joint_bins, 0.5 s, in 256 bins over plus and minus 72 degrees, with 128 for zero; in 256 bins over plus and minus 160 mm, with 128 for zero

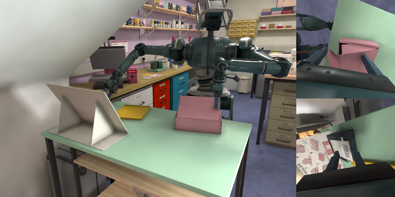R joints 76 109 -107 94 -74 14 -106, 357 -648 95, 70 -14 -70, -68 15 -72, 40. L joints 77 29 -81 103 90 -98 160, 391 81 142, -19 -1 -98, 98 -7 -19, 108. Torso joints 406. Base. Camera 1531 104 484, -90 -34 -28, -34 94 -2

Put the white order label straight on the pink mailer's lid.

129 125 128 125 129 129 127 50 116 123 142 129 114 118 147 218 128 128 128 128
